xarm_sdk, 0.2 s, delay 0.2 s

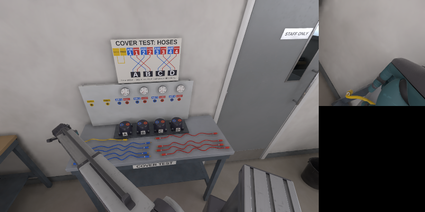R 857 -257 883, -9 0 -100, 78 -62 -7, 6, tips 15 30 122, 15 66 123, 6 36 86, -8 31 78, -18 32 70. Base. Head -64 35. Camera -7 91 1696, 35 -74 -58, -90 -43 0
arm.set_servo_cartesian([857.3, -257.1, 883.2, -176.1, 3.1, 51.8])
arm.set_gripper_position(56)
arm.move_thumb(15.0, 29.9, 121.9)
arm.move_index(15.2, 65.7, 122.7)
arm.move_middle(6.2, 36.4, 86.4)
arm.move_ring(-8.4, 31.5, 78.3)
arm.move_little(-18.3, 32.4, 70.4)
base.move(0.0, 0.0, 0.0)
head.move(-64.3, 35.2)

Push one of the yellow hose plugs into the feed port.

arm.set_servo_cartesian([861.8, -252.5, 880.2, -176.4, 10.4, 49.9])
arm.set_gripper_position(62)
arm.move_thumb(14.9, 29.1, 122.4)
arm.move_index(15.2, 66.0, 122.5)
arm.move_ring(-8.4, 31.5, 78.2)
arm.move_little(-17.4, 32.0, 70.5)
base.move(0.1, 0.1, 0.0)
